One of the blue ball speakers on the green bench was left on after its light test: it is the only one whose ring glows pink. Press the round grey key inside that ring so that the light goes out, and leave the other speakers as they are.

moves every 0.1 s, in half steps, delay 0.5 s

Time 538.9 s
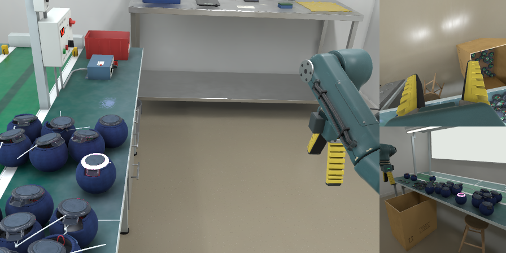C529 R581622432500600500505500400092e589588361

hold
B500497500
B500491500
B500481500
B500471500
B500463500
B501455500
B501448500
B500442500
B500437500
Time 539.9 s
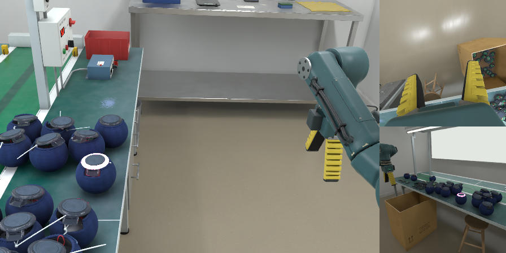C529 R581623437500600500505500400092e589588365

B501434501
B501432501
B500431500
B500432500
B501434500
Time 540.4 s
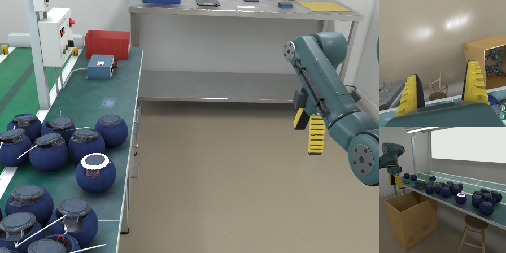C529 R579622465500600500505500400092e587588391

B501437500
B500441500
B500446500
B500453500
B500461500
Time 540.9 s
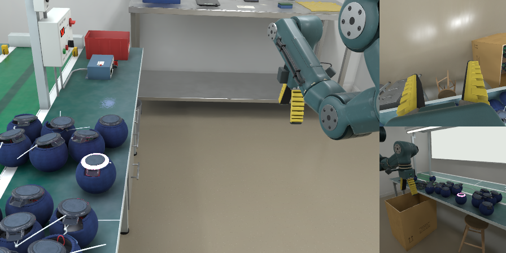C529 R576622505500600500506500400092e584588435

B500469500
B500478500
B501488500
hold
hold
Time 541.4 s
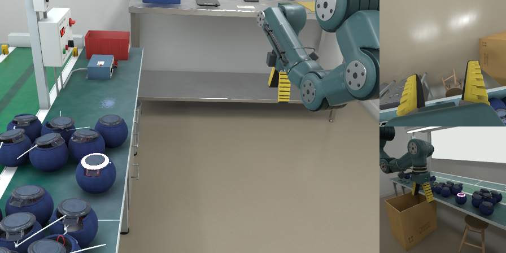C529 R575622532500600500506500400092e583588458

hold
hold
hold
R478502494501500503460
R451504488500500504460
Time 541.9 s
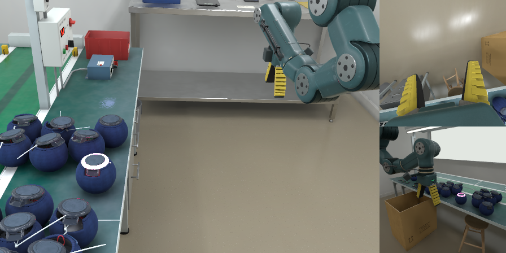C529 R574622539500600500506500400092e582588469

R429508482502500505460
R415508479501500507460
R403510476500500509460
R394510476502500510460
R393512474502500510460
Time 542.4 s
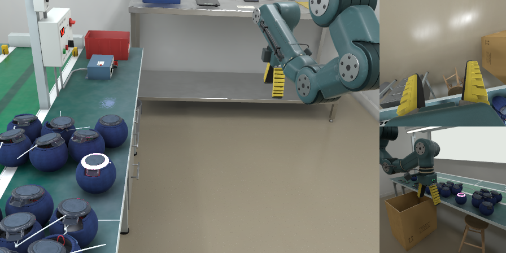C529 R571623538499600500506500400086e582588468

R393514474501500512500
R393514474503500512500
R393514474503500512500
R393514474502500510500
R390514475502500510500
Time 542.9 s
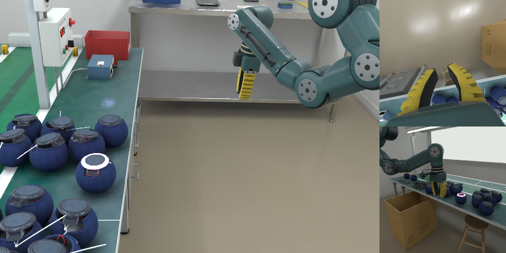C529 R546625532493600502505502400020e582589467

R390516475501500512500
R392518475503500512500
R392518475503500512500
R393518474501500512500
R394520476501500512500
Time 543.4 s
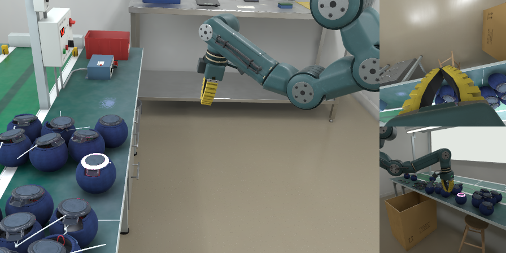C529 R517629525485599504505505400000e578590469

R394522476504500511500
R394524476504500511500
R395526474503500512500
R397528475503500512500
R397532475504500511500
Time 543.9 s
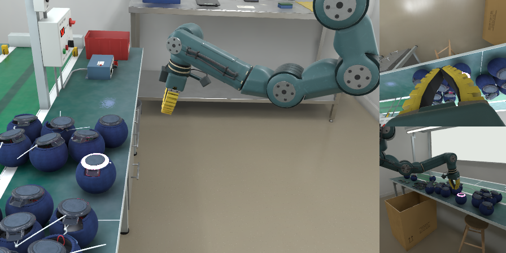C529 R488634517476597505504507400000e565591473

R398536478504500511500
R402542478501500512500
R418548481501500512500
R435548487502500510500
R461546493503498508500
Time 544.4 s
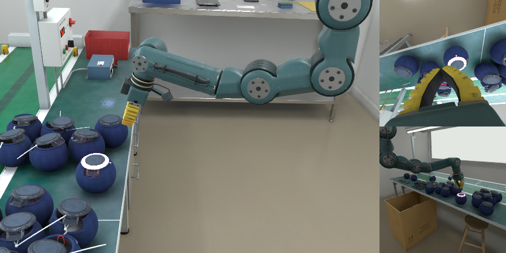C529 R460642510468594508504509401000e549590474

R479536497
R496522500
R496506503
hold
hold
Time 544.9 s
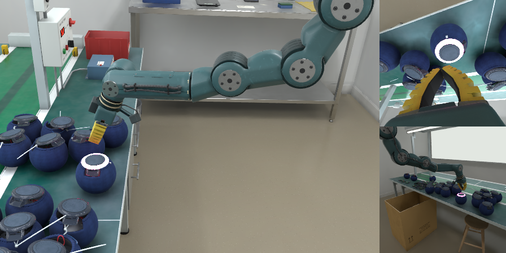C529 R439654504461592509503511401000e531586473

R502510501
R504520500
R504526500
R500524500
R497522501
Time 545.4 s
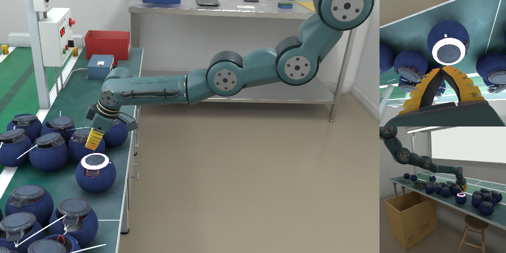C529 R437658504459591509503512401000e528586473

R500520500
R502518501
R500514500
hold
hold
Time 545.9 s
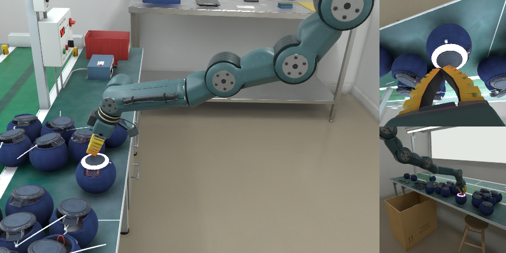C529 R437664504459591509503512401000e527586474

hold
hold
R505494498
R505478498500500500540
R508458497502500501540
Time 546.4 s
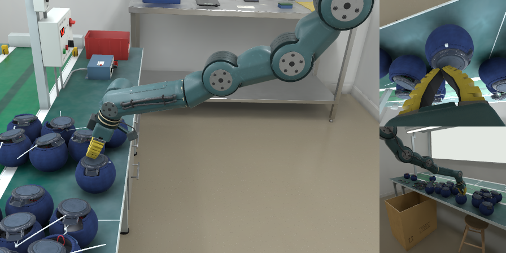C529 R437666504459591509503512401000e526586474

R511442496502502501540
R526430492500500500540
R538424489498500499540
R551426486498500499540
R557434483500500500539
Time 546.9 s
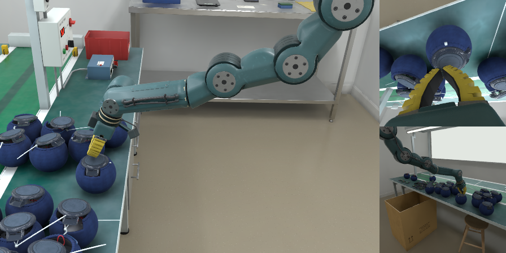C529 R438663504459591509504512401006e527587474

R557448483
R552460485
R541470488
R530480492
R517492497
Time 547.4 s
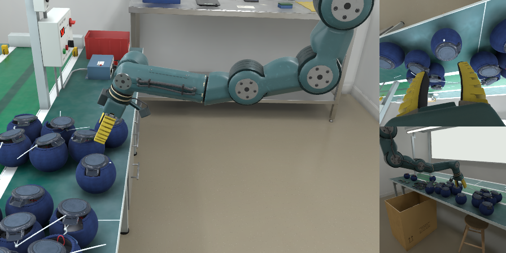C529 R448644501458590509503512401073e541590471

hold
R500500500
hold
hold
hold
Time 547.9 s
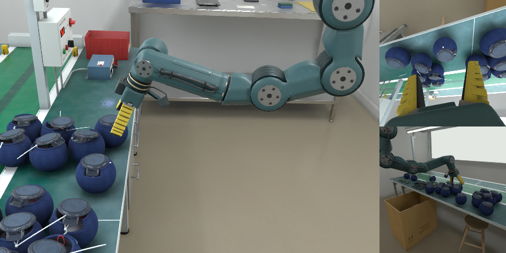C529 R459635498458590510503512401092e553592469

hold
hold
hold
hold
hold
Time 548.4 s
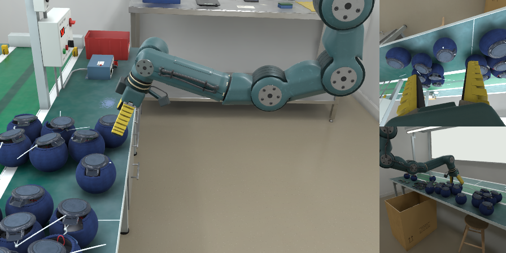C529 R459635498458590510503512401092e553592469

hold
hold
hold
hold
hold
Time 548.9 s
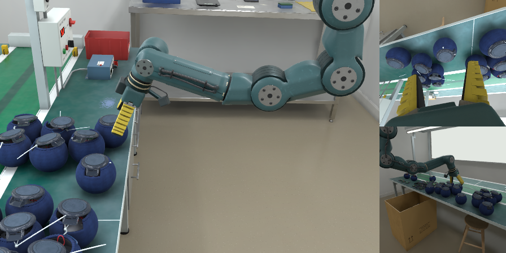C529 R459635498459590510503512401092e553592469

done
